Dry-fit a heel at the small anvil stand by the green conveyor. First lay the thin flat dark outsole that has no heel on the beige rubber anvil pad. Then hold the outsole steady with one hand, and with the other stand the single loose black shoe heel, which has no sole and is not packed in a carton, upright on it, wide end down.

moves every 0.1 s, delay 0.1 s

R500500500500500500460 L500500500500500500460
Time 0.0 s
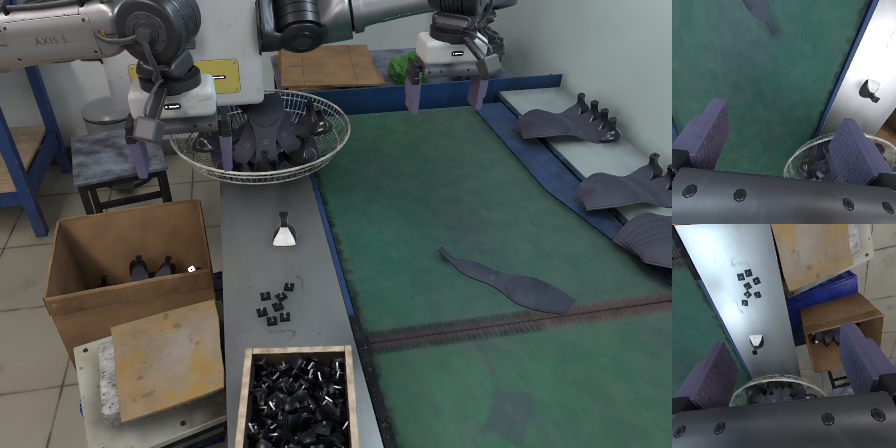C538 R453595401500600501402501482094e374562418 L545597452500600500401500483094e575568526

R501503503500500500460 L501504500500499500460
R503508508500501500460 L501510499500496500460
R506516516501501500500 L502520498500493500500e502512499
R510524524501501500500 L504529498500489500460e503516502
R513531531501502500460 L506539497500486500464e503517503
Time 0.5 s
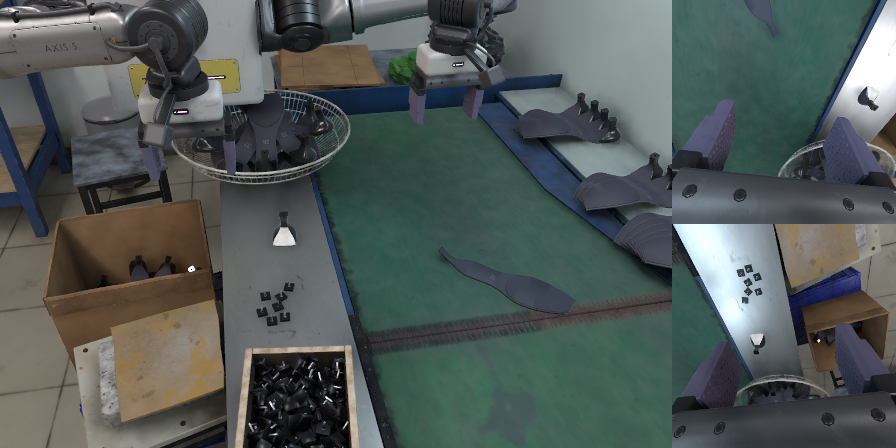C538 R456601406500600501401501484077e375565417 L546605452500600500404500474073e576572526

R515535537502503500465 L507546496500484500500e502515501
R516538539502503501500 L507550495500482500500e502517499
R516539539502503501500 L507551495500482500500
R516539539502503500500 L507551496499482500500
R516538540502502500500 L507550496499482500500
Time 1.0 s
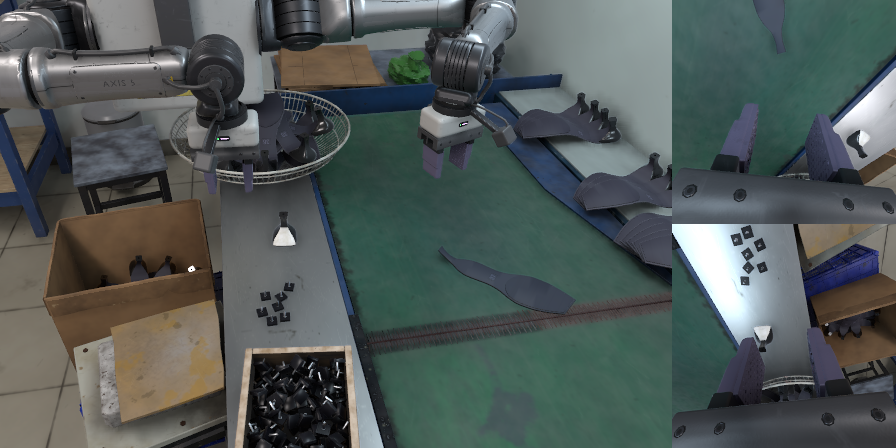C538 R464620426500600504401500489042e383574416 L549630449500600500416500445046e577580526

R516538540502502500500 L507550496500482500500
R517538540502503500500 L507550495500482500500
R517539539502503500500e525520505 L507547495499483500500e501511491
R516539539502502500500 L506541496499485500500e500511491
R515536537502502500500 L505532497500488500500
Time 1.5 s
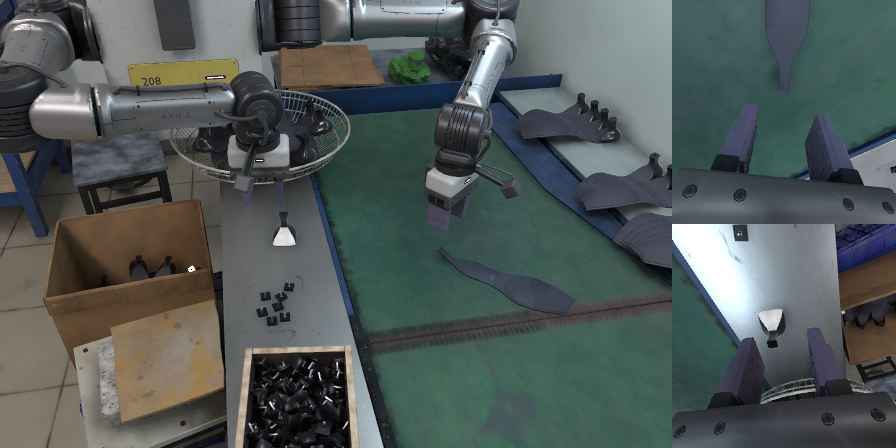C538 R473642449499600508400500494042e395584419 L553657447500600500439500421046e577584521

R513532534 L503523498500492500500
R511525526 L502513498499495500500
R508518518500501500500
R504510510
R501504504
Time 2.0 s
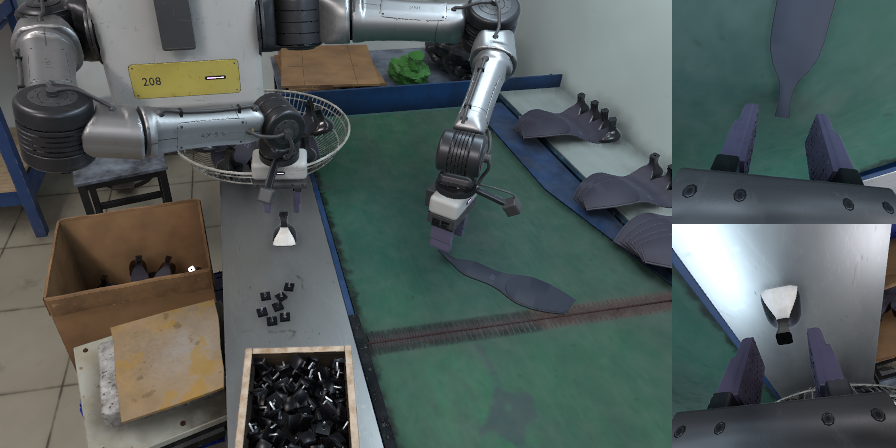C538 R477652459499600508400499495042e404592422 L554662447500600500444500417046e576585519

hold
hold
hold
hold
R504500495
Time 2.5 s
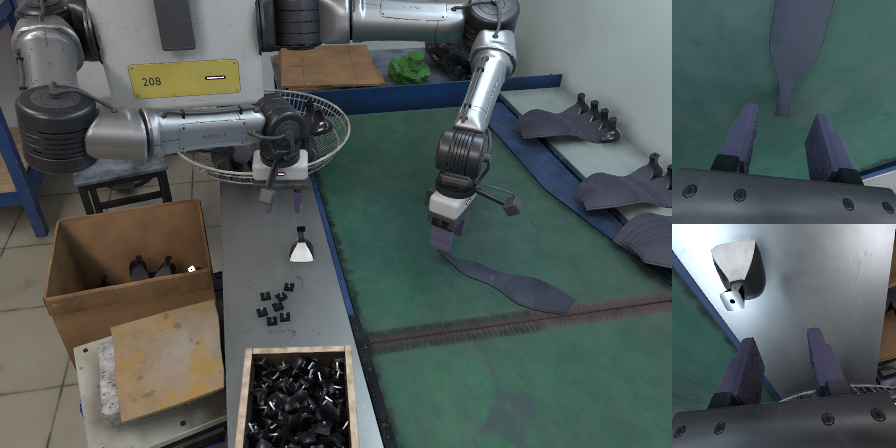C538 R477652459499600508400500495042e404592422 L554661446500600500444499417046e576585519

R509500488
R515500481500501500500 L500500500
R519499477
R517500479500501499500
R512500484
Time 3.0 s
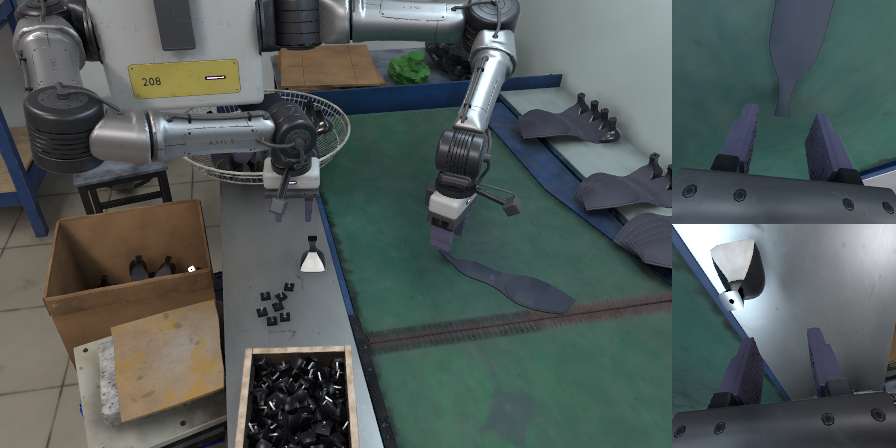C538 R484652450500600509400500497042e407593423 L554661446500600499444499417046e576585519

R506500492
R502500497
hold
hold
R503500496 L500503500
R508501491 L500507500
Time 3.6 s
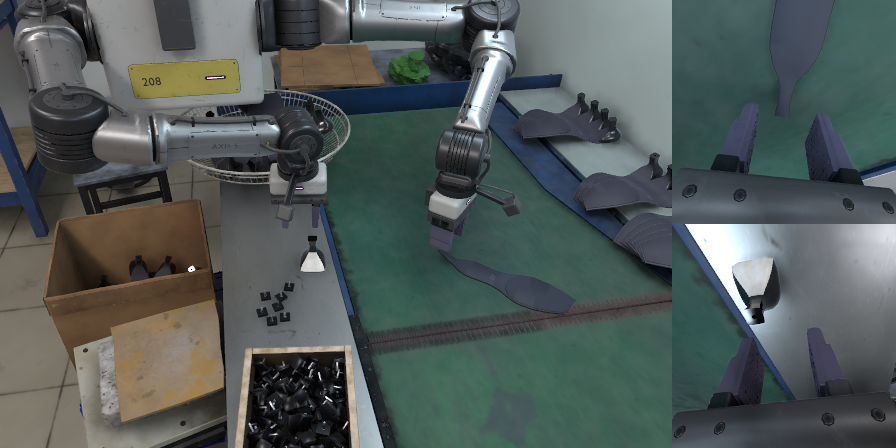C538 R486652448500600509400500497042e408593424 L554661446500600499444499417046e576585519

R513504485 L500513500
R515509482e511504506 L501516500
R511517487e511506506 L500517501e500507495
R505522496 L500515501e499507496
R500520501500500500500 L499512501e499506496
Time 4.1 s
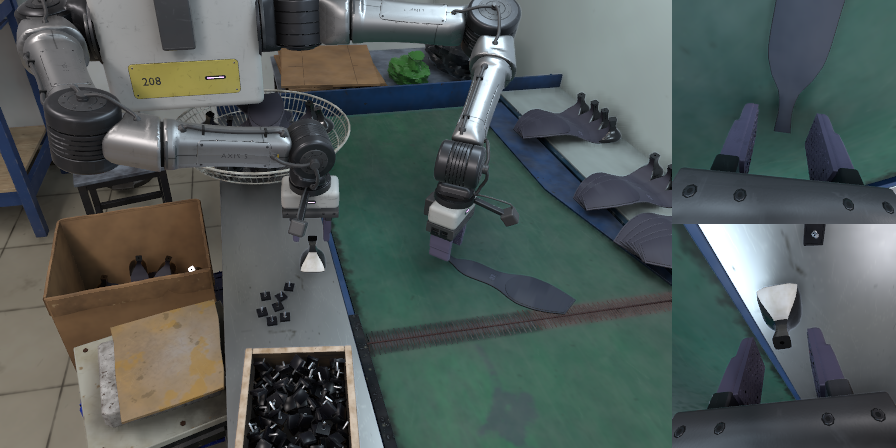C538 R492658441500600509400500497042e412596426 L554669447500600500444500417046e576588517

R499514501 L500508500
R500506500
hold
L500500500
R500500500500500500470 L499500500500500500467
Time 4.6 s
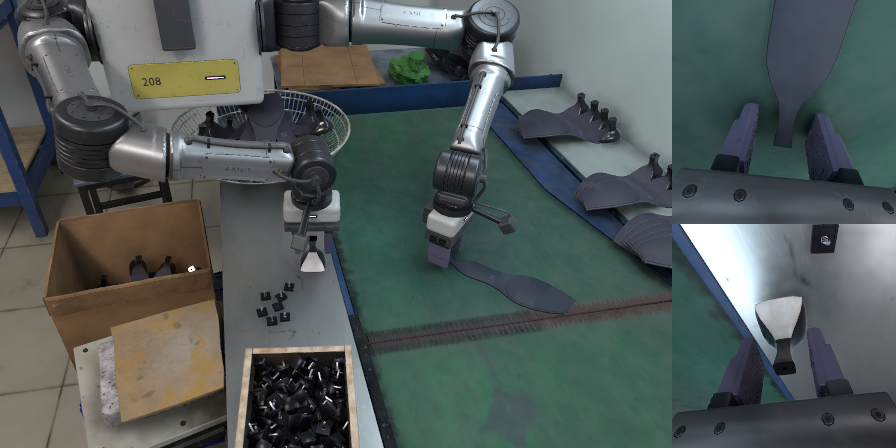C538 R492662441500600509400500497042e412599427 L554671447500600499444499417046e576588516

hold
L500500500
hold
hold
hold
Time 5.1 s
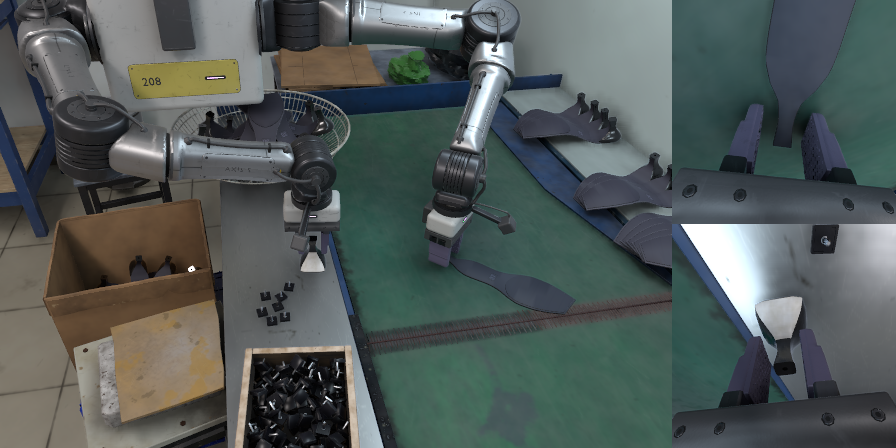C538 R492662441500600509400500497021e412599427 L554671447500600499444499417029e576588516

hold
hold
hold
hold
R499493500 L499493500
R498485499 L499485499
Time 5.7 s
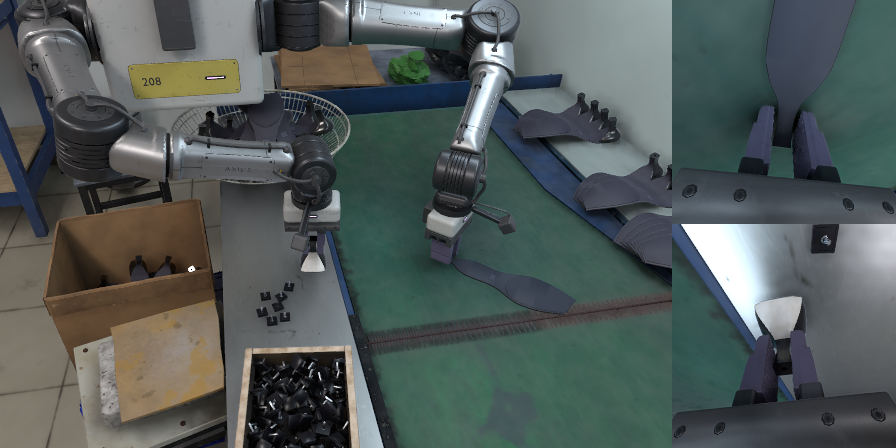C538 R491661442500600509400500497016e412598427 L553671447500600500444499417021e576588517

R493474494 L498472499500501500500
R485469489 L497463499501503500500
R471475480500497500500 L494453498500507500500
R459486472500494501500 L490449496500512499500
R452495468500492501500e454493483 L482449494500515500500
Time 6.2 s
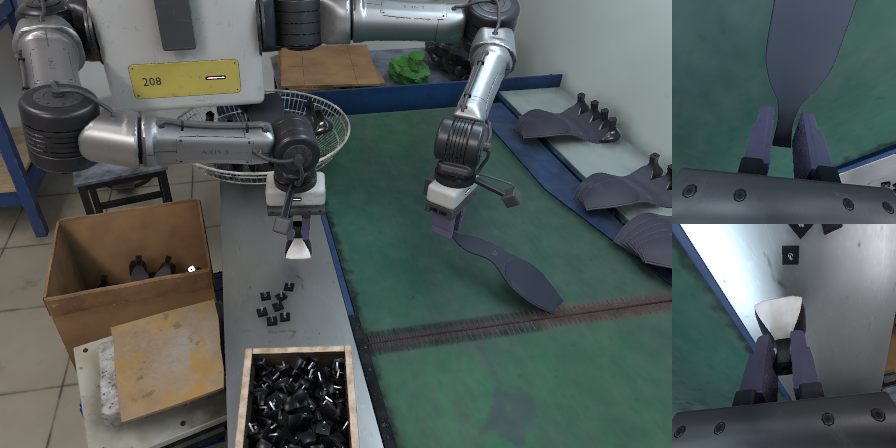C538 R478649432499600508400500491016e400592420 L550648446500600499434500425021e577585521

R452499467500491500500e454495486 L474453491501516500500
R452501467500491500500e453496488 L464462488501517500500
R452502467501491501500e454497491 L456471485500517500500e495485470
R452501467501491501500 L450484485500517500500
R452499467500492500500 L448489483500517500500
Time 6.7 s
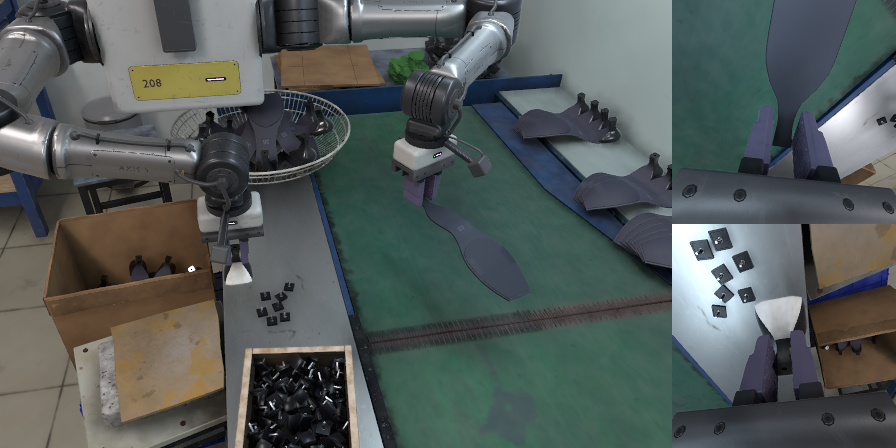C538 R456649417498600509403500477016e376589415 L532632440500600500416500445021e574578509

R452501467500492500500 L447498482500517500500
R452501467500491500500 L446499482500517500500
R452501467500491501500e461496502 L445500483500517500500e479490451
R452501467500492501500e463495504 L446500484500517500500e475488452
R453500467500492500500e464496505 L447500483499517501500e472489454
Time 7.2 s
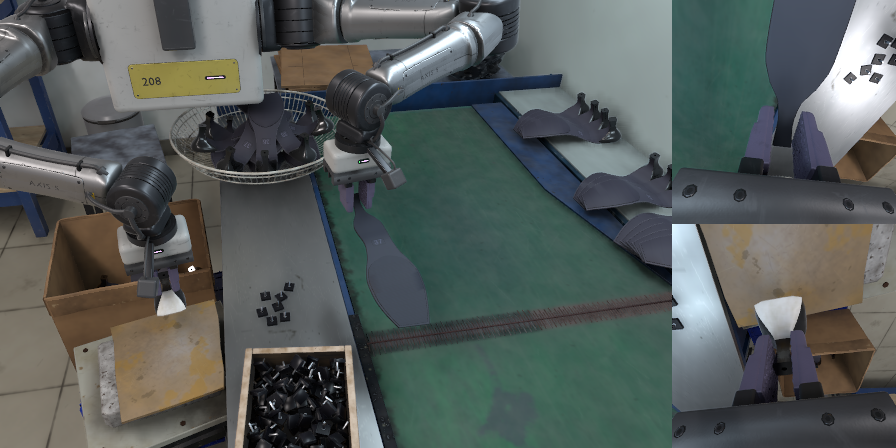C538 R431650400497600508407500462016e355588415 L504632431501600500404501473021e565572484

R453500468500491500500 L447500482500517501500e470494455
R456500471500492500500 L447500483500517500500e466496455
R462501474500493501500 L447500483500516500500e465497458
R472501480499495501500 L447502483499516500500e462499460
R482500487499497500500 L448505483499517500500e459502462
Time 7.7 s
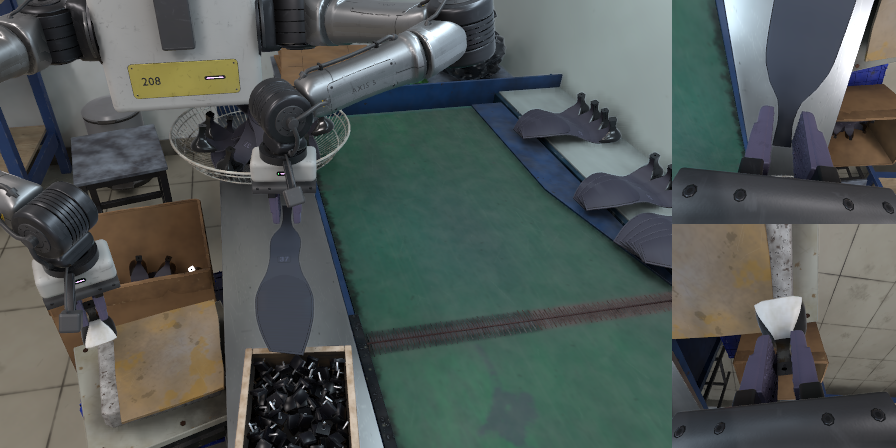C538 R409650385495600507413500450016e341588418 L474632421501600500400501506021e547570462

R491500494 L450513484500517500500e459506465
R497500498 L453522485500517501500e461513469
L460533487499517501500e463520473
L468543490499516500500e470526479
L479550493500513500500e475530484
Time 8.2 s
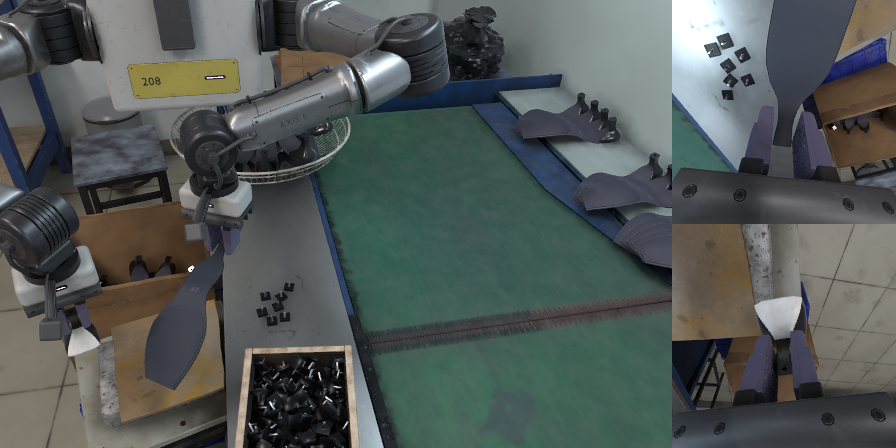C538 R408650384496600507414500450016e339588419 L453648415500600500406500535021e527578446

L487551496500509500500e484531490
L494545497e489526494
L497537499
L500527499
L499516500499500500515
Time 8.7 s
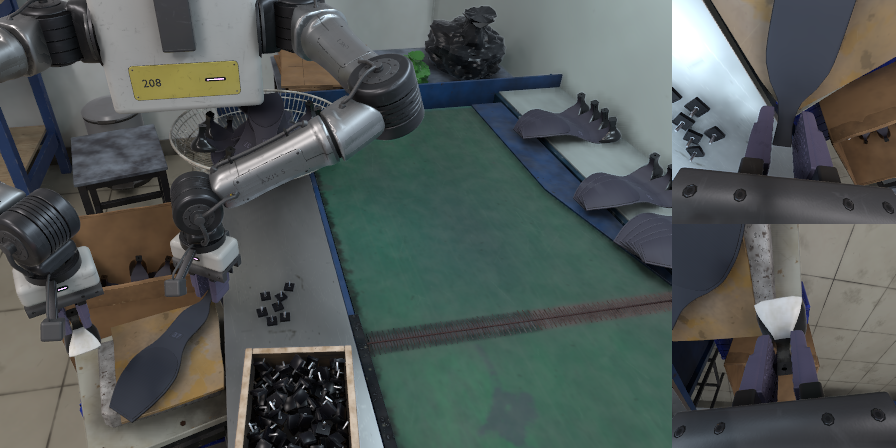C538 R408650384496600507414500450016e339588419 L450666414500600500409500540021e520590443

L500508499
hold
hold
hold
hold
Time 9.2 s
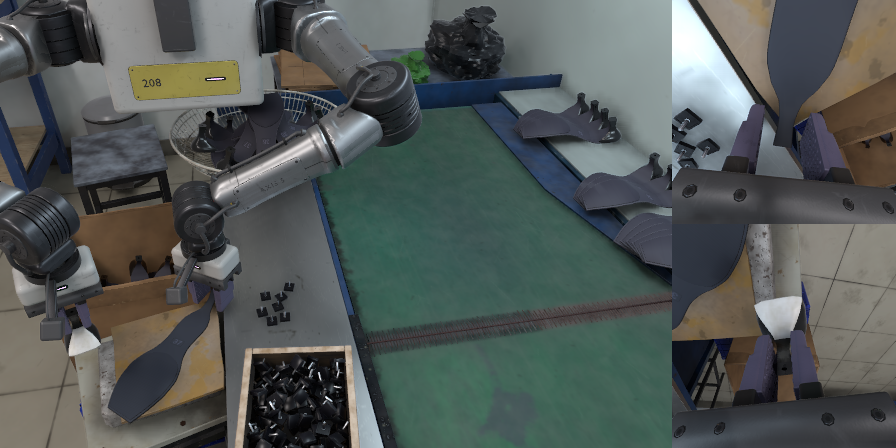C538 R408650384496600507414500450016e339588419 L450668413500600500409501541036e520592443

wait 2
R504500498 L498495497
R510500496 L496491492
R518499492 L492491481
R524499489 L489494472500500500484
R531500486 L488500471
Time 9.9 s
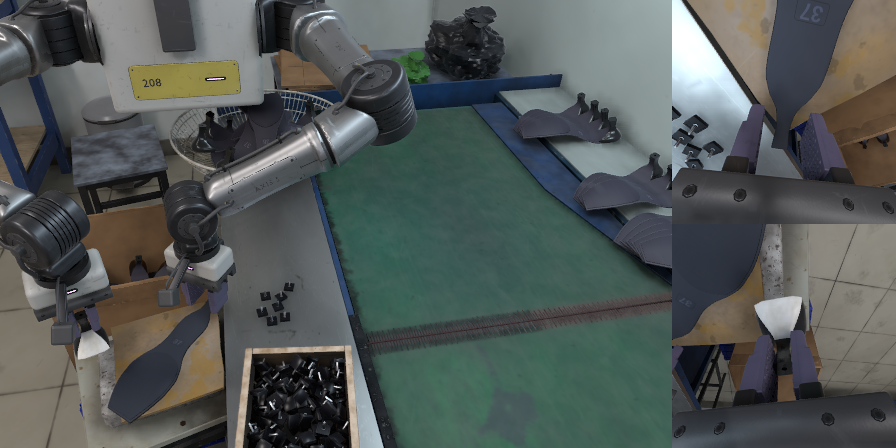C538 R414650381496600507414500450016e346589417 L447665407500600500409500540036e516591441

R536501484 L490506477
R537504485 L494511487
R534509486e540504497 L498511495
R523516490
R512519494 L500502500
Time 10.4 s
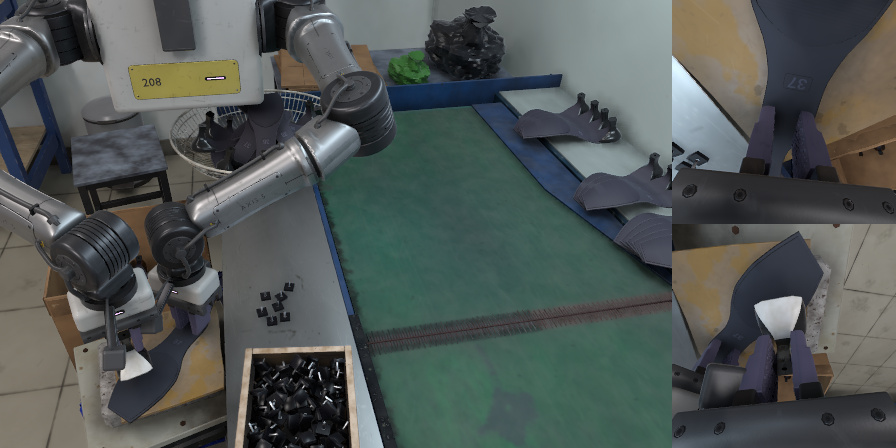C538 R431654374496600508414500450016e366592415 L444669400500600500409500540020e510594439

R504517498
R500511500
R500508500
R499506500
R500503500
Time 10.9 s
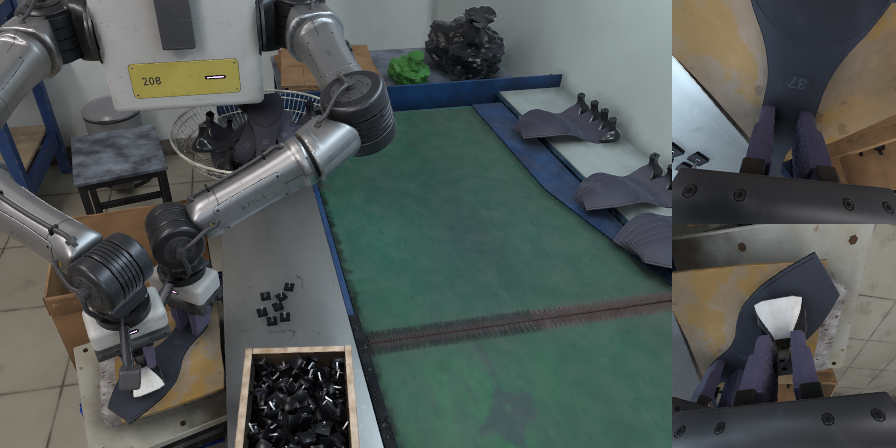C538 R432660374496600507414500450016e368596415 L444669400500600500409500540020e510594439

hold
R500500500
hold
R500500500500499500529
hold
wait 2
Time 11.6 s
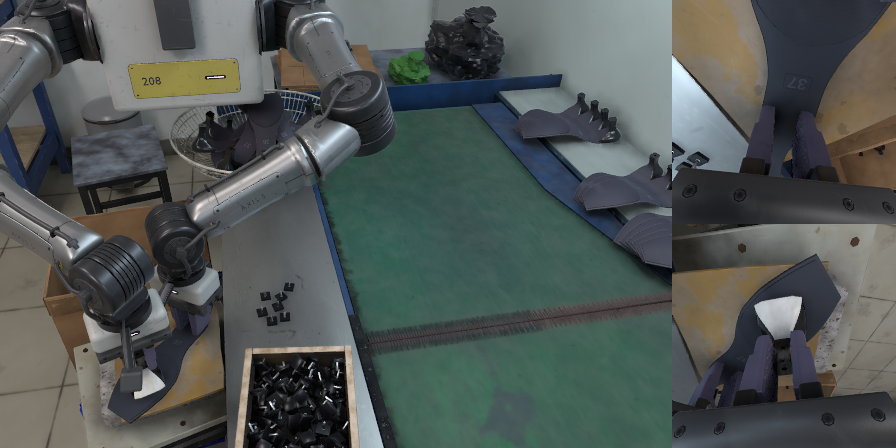C538 R432660373496600507414500449022e368596415 L444669400500600500409500540020e510594439

hold
hold
hold
R499495500
R499487500500500500540
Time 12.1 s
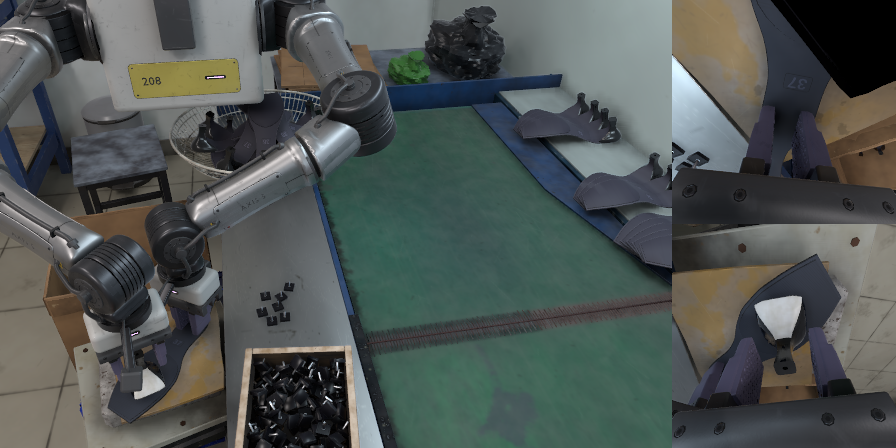C538 R432660374496600507414500449045e368595415 L444669400500600500409500540020e510594439

R499476500500501500540
R499468498500500500540
R496461490500500500540 L500497500
R492458482501500500536e501477499 L500490501500500500540
R489462477 L500479501500500500540
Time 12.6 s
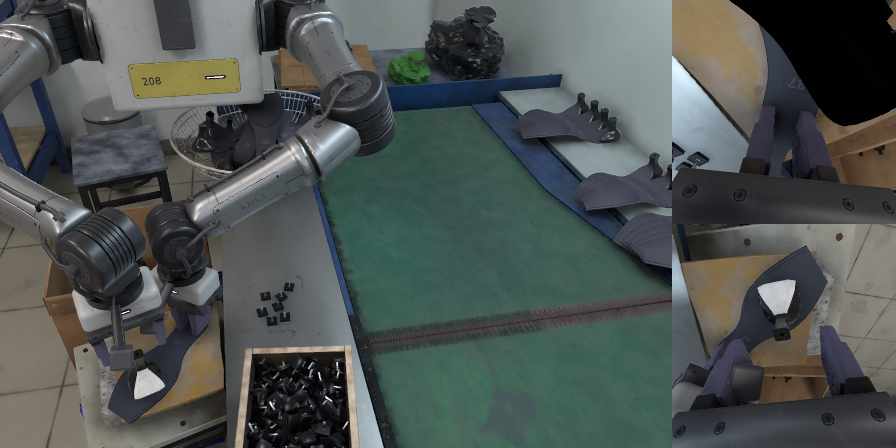C538 R430643370496600507414500449076e367587414 L444667400500600500409500541020e511593439

R489469475 L501469501500500500540
R491480480 L503460506500500500540
R495486487 L506455512500500500540e514469505
R498494494 L507457516500500500540
R499498498 L507464516500500500540
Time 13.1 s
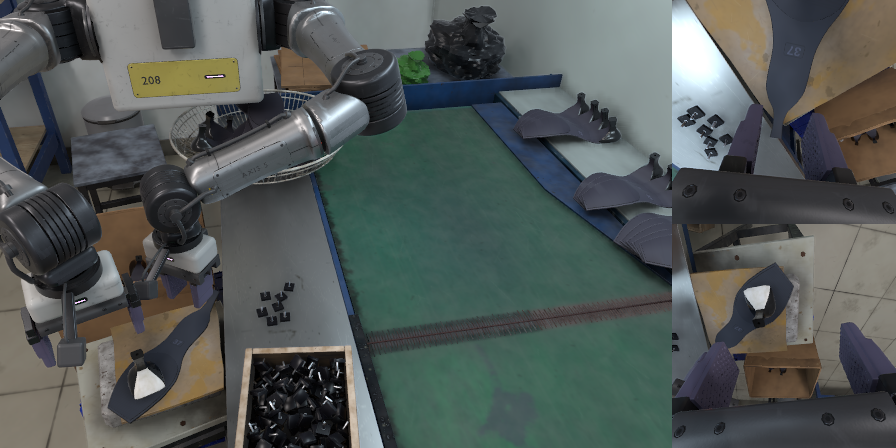C538 R427633361496600508414501449094e370583414 L446650403500600499409500540047e516581441

L505474513501500500540
L503482508501500500533
L502491504
hold
hold
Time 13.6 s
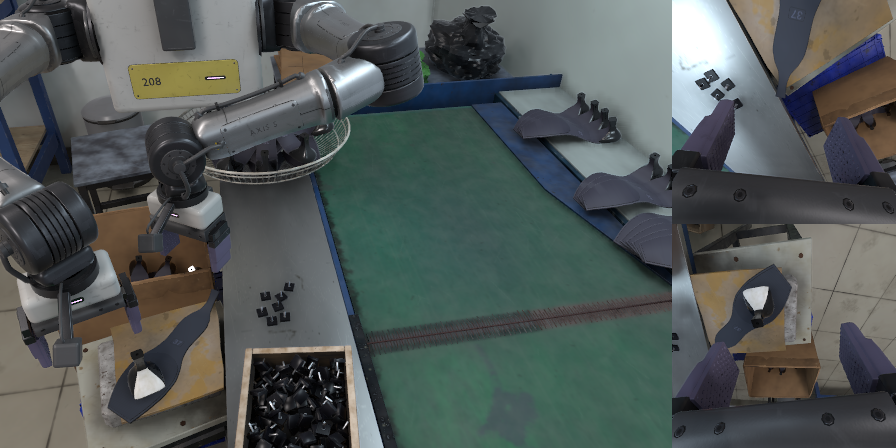C538 R426632361496600508414500449094e370583414 L448639408500600500409500541092e520576443

hold
hold
hold
hold
hold
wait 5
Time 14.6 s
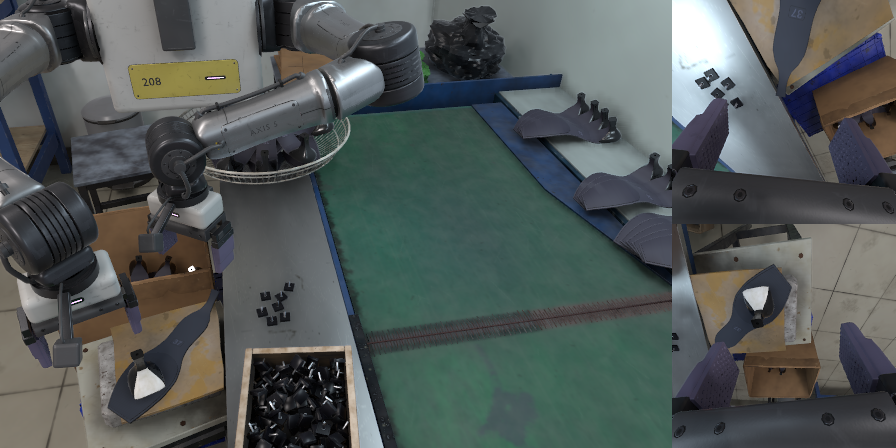C538 R426633361496600508414500449094e370583414 L448639408500600500409500541094e520576443

hold
hold
hold
hold
hold
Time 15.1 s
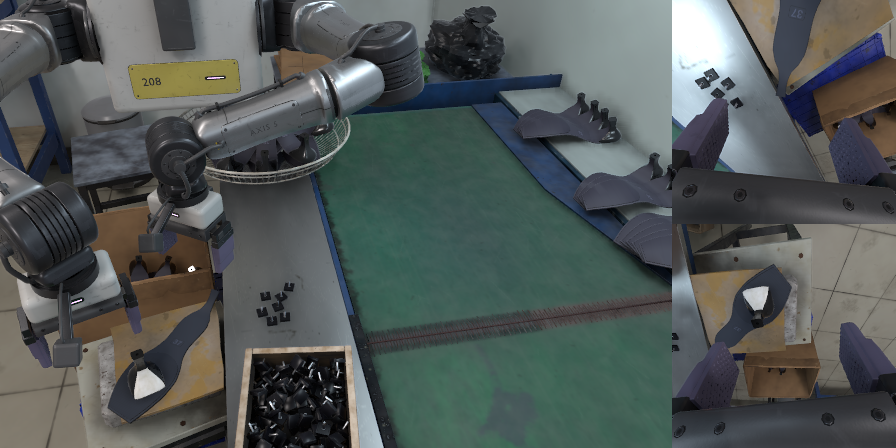C538 R426633361496600508414500449094e370583414 L448639408500600500409500541094e520576443

done
